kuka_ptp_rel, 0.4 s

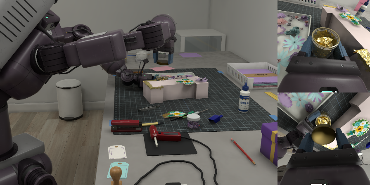R joints -40 135 91 83 103 -89 -163, 791 -333 160, -1 1 -100, 29 -96 -1, 66. L joints 143 12 -119 72 -19 -39 -38, 782 -325 42, 59 -79 -15, -80 -60 1, 60. Torso joints 33. Camera -478 -1298 514, 71 63 -31, 66 -75 -1

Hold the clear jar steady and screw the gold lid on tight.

R: PTP_REL {A1 -2.84, A2 0.04, A3 -2.51, A4 1.91, A5 -1.35, A6 5.62, A7 0.88}
R: GRIP(56.5)
L: PTP_REL {A1 -0.01, A2 0.03, A3 0.01, A4 0.07, A5 -0.04, A6 -0.06, A7 -0.01}
L: GRIP(50.4)
